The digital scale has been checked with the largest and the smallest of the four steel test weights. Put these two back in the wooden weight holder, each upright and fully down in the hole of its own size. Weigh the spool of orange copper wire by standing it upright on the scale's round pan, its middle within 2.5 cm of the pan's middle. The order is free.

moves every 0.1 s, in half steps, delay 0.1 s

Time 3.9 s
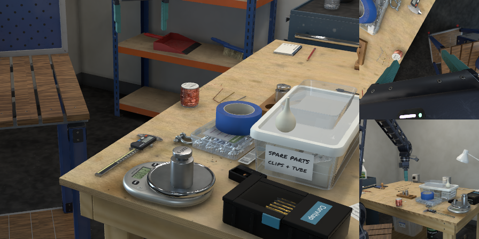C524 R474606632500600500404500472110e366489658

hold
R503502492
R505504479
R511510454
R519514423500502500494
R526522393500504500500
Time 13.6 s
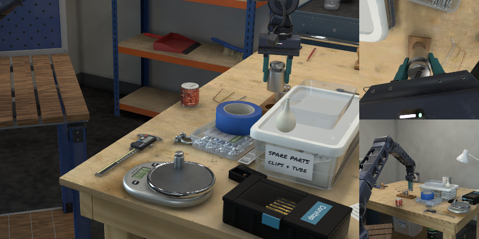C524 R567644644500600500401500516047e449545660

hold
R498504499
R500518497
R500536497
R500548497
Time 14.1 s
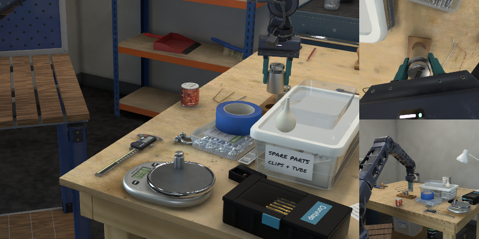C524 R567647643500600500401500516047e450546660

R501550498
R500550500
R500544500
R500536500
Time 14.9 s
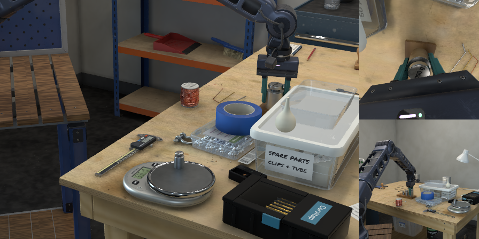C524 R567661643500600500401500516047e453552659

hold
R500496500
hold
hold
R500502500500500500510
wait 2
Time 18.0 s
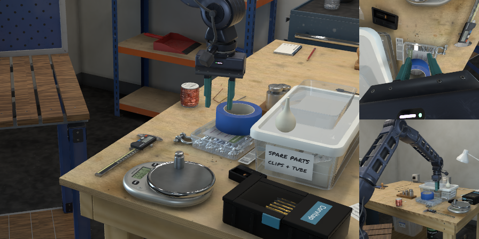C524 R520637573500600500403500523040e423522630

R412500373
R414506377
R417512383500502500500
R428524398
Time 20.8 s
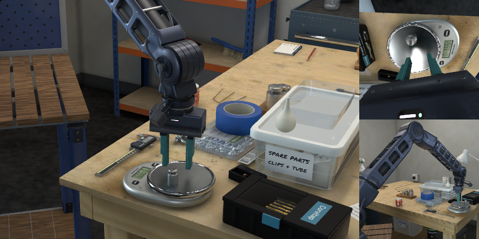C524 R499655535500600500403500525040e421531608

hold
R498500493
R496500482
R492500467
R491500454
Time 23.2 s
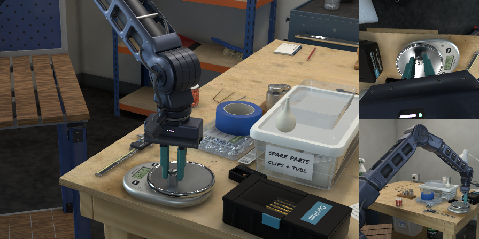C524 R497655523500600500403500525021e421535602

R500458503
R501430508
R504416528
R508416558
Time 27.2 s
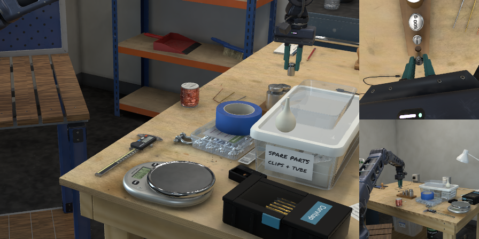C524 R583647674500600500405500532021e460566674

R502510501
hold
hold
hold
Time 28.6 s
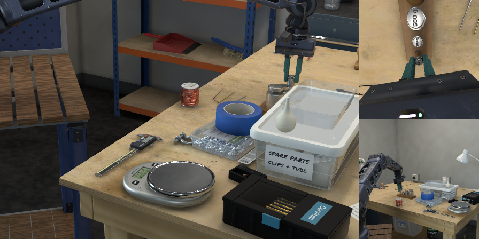C524 R584657674495599486405500532021e463575680

R500534500
R500530500
R499526502
R498520499
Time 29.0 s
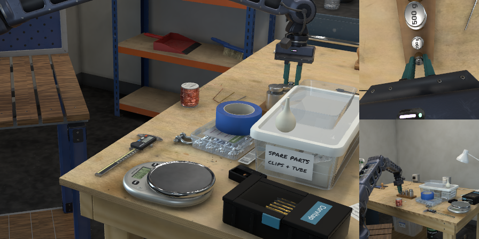C524 R584661674495599485405500532021e464577680

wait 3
R497504500
R497496500
R497484500
R497474500
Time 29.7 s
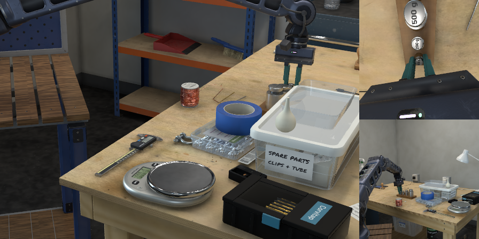C524 R584661674495599485405500532021e464577680

R499466502
R500468500
R500482500
hold
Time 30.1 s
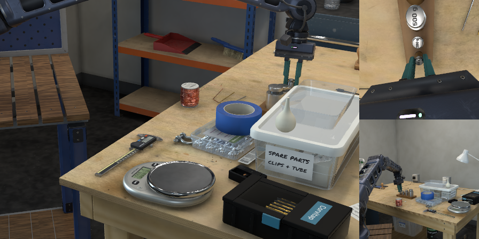C524 R584657674495599485405500532021e463575680

hold
hold
R500498500
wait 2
R500498500504500498500
R501496498510500497500
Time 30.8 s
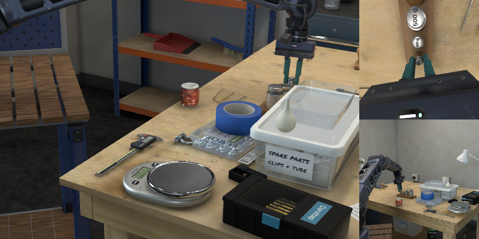C524 R584657674495599486405500532021e463575680

R500496497516500495500
R500494497520500493500
R500496497520500493500
R500494497518500493500
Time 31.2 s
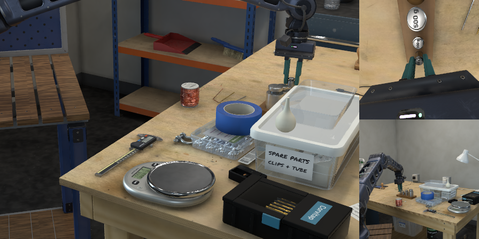C524 R584656674498600494405500532021e462571676

hold
R498498499507500498500
hold
R500498500
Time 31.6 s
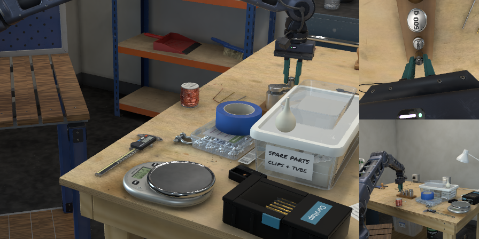C524 R583656674500600499405500532021e462569674

hold
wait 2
R500508500
R500518500
R500526500
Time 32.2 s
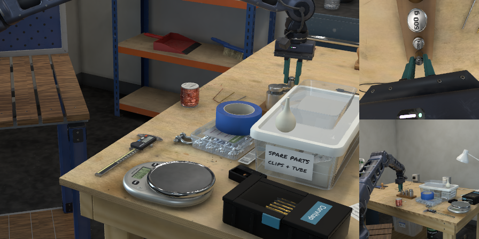C524 R584656673500600500405500532021e462569674

R500530500
R500530500
R500528500
hold
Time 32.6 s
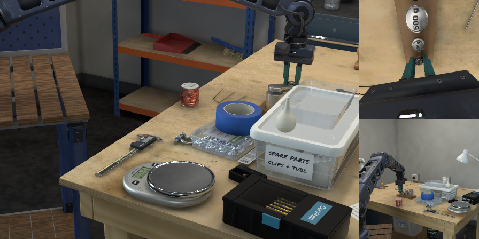C524 R584661674500600500405500532021e462571674

R500512500
hold
hold
R498502499500500500511
hold
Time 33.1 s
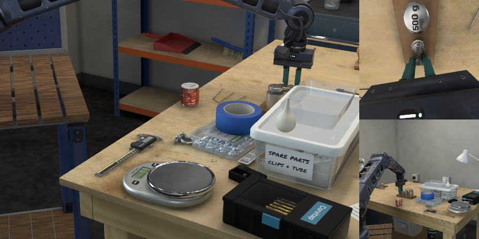C524 R584662674500600500405500532021e463571674

hold
hold
R500498500
R502486501
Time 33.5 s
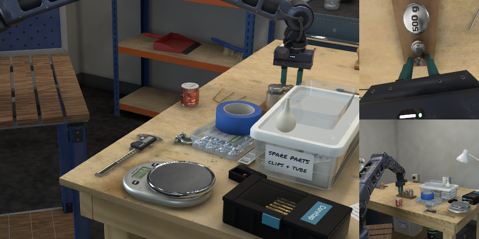C524 R583663673500600500405500532032e463571674

R500468500
R500438500
R496410499501500498503
R480390497
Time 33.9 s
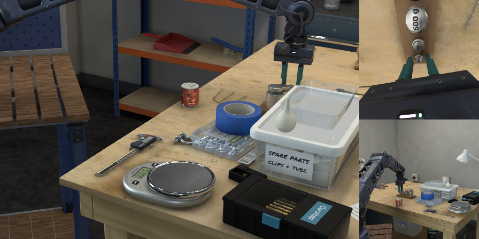C524 R583656673500600500405500532032e461569674

R456384493500500500508
R422402485
R391424480500500500514
R366452474
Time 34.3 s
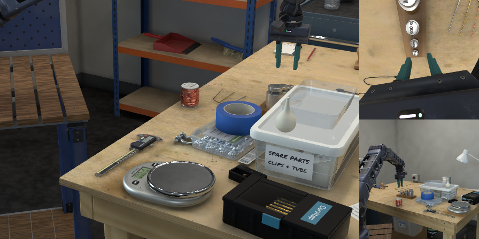C524 R575641672500600500405500532049e453552673

R350472472500500500510
R344486470
R339494469500500503508e391376500
R339496469
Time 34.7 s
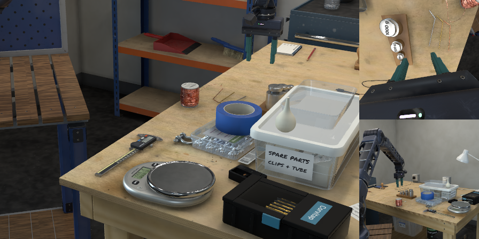C524 R552637667501600500405501532067e437530672

R336498470500502503505
R338500468
R339502469
R348514471500500500500
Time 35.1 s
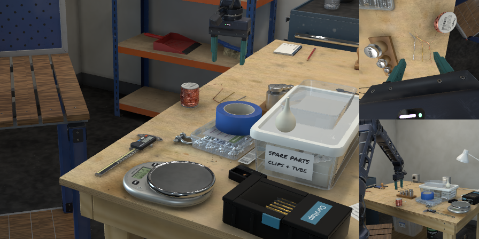C524 R528637662500600500406500533072e421515671

R358526473
R389546479
R419560485
R454560491
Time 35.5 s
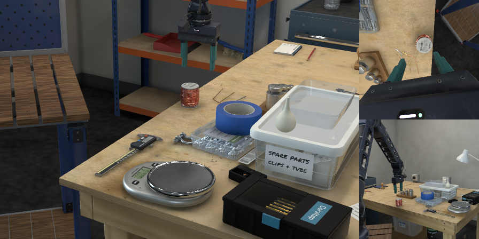C524 R510643658501600500406500533072e411507669

R478550496
R491532499
hold
R498508499
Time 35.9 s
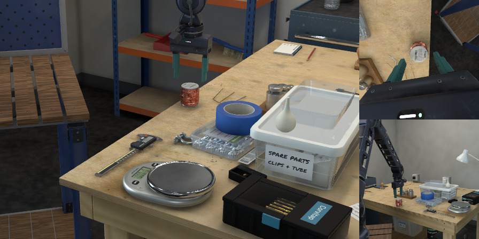C524 R507649658500600500406500533072e413508669

hold
hold
hold
R500508500
R501518498
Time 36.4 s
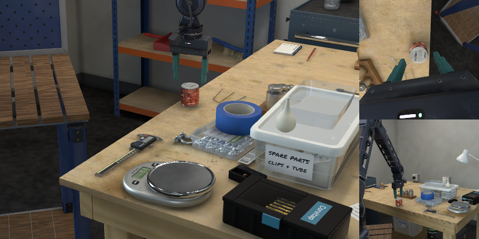C524 R507649657500600500406500533072e413509669

R501536498
R501550498
R500558500
R500558500
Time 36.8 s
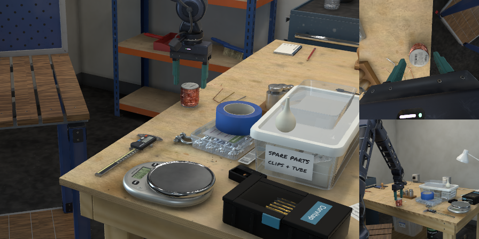C524 R507656657500600500406500533072e416511669

R500548500
R500536500
hold
R500512500
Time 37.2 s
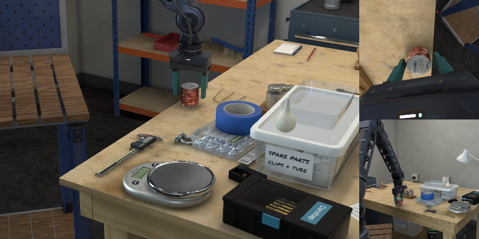C524 R507662657500600500406500533072e420514669

hold
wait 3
R500500500500500500460
R500500500500500500460
R500500500500500500460
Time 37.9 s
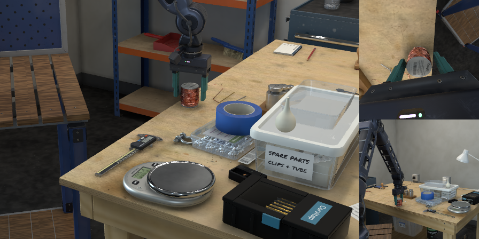C524 R507663657500600500406500533072e420514669

hold
hold
R500498500500500500460
R500498500500500500490
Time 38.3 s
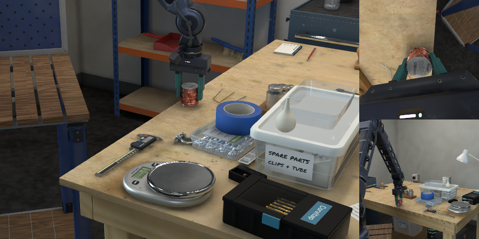C524 R507663657500600500406500533053e421514669

R500498500500500500490
R500492500500500500490
R500480500
R500458500
R501430496
R499412482
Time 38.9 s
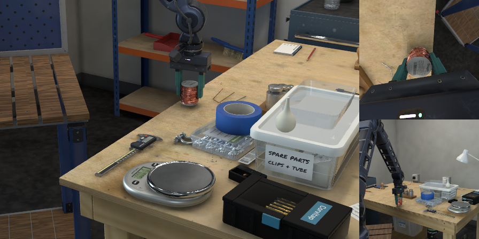C524 R507659657500600500406500533053e418512669

R499400457
R496410428
R493428398
R492454375
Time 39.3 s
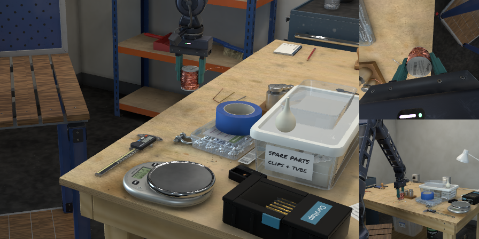C524 R507646649500600500405500533053e411507665

R491472360
R491486352
R489492349
R489496346
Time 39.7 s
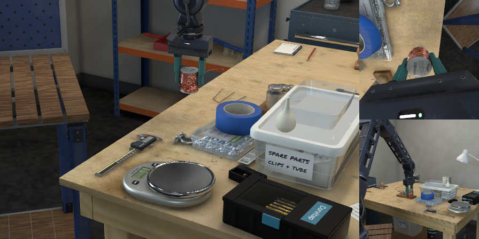C524 R506643628500600500405500533053e411508656

R489496346
R492496345
R491498347
R491496347
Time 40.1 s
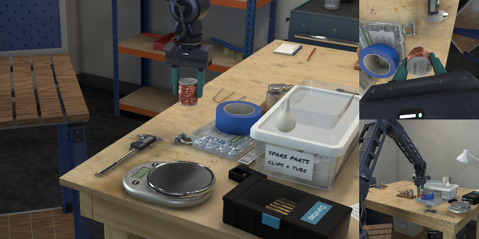C524 R505643605500600500405500533053e413510646

R489496346
R489496346
R489498346
R489496349
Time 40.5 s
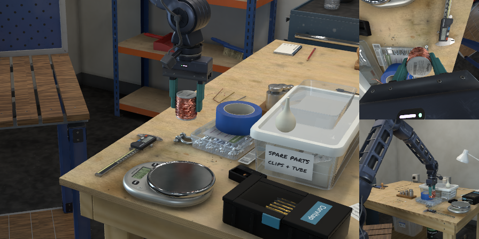C524 R504642582500600500405500533053e415514636

R491496347
R491496347
R491496347
R489500349
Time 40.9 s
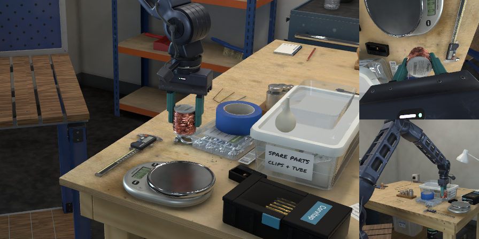C524 R503642559500600501406500533053e417520624

R490502354
R491510367
R491520390
R493526421
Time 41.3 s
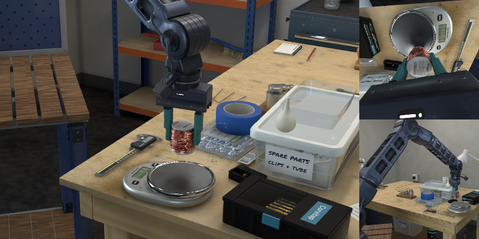C524 R502644538500600501406500533053e420527613

R495528452
R499524477
hold
R501506498499500502500
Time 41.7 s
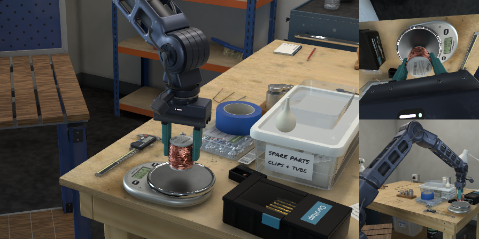C524 R502648532500600500406500533053e421531609

hold
R500498500
hold
hold
hold
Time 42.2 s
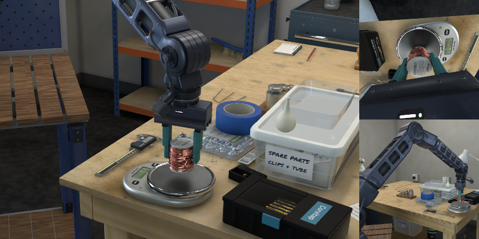C524 R502649532499600500406500533053e422531609

R498508499
R498520499
R496528499
R497528500
R498520499
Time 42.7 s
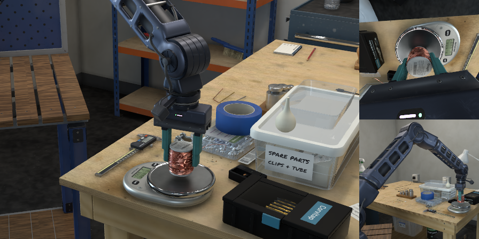C524 R501652532499600500406499533053e422533608

R500510500
hold
hold
R500500500500500500513
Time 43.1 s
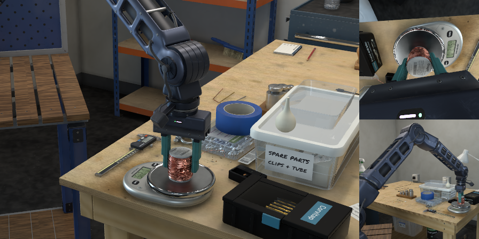C524 R501654532500600500406500533053e423533607

hold
hold
hold
hold
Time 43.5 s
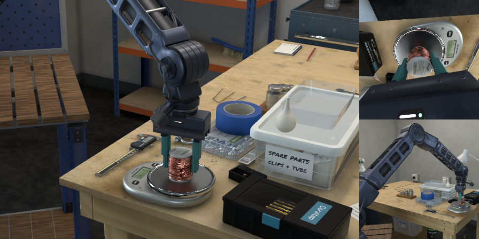C524 R501654532500600500406500533066e423533607

hold
R500498500
R500490500
R500478500
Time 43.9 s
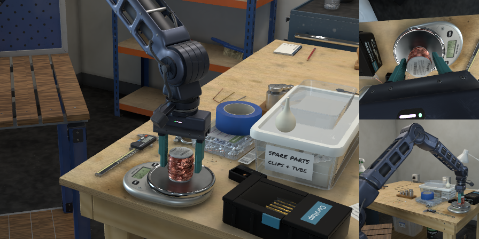C524 R501654532500600500406500533066e423533607

R500454500
R500430500
R500408500
R499400502
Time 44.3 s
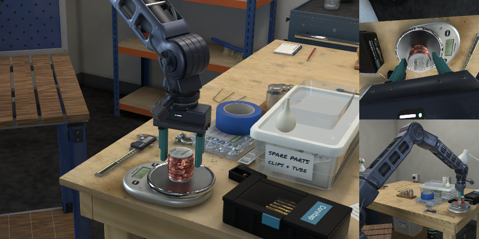C524 R501647532500600500406500533066e420530609

R500406500
R500418500
R500438500
R500456500
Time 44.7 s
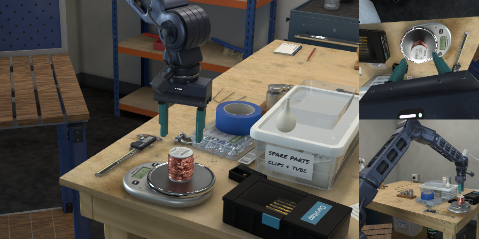C524 R501634532500600500406500533066e417526611

R500472500
hold
R500494500
hold
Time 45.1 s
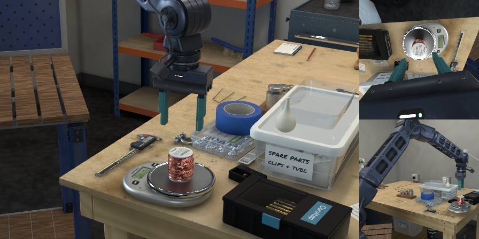C524 R501629532500600500406500533066e416525612

hold
hold
hold
hold
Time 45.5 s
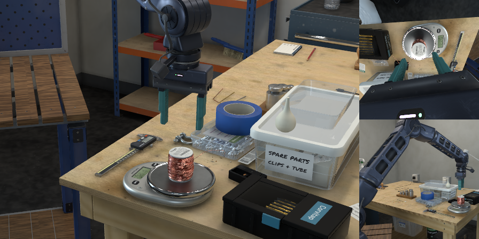C524 R501629532500600500406500533066e416525612

hold
hold
hold
hold
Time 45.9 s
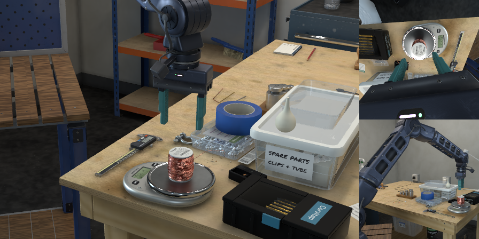C524 R501629532500600500406500533066e416525612

done
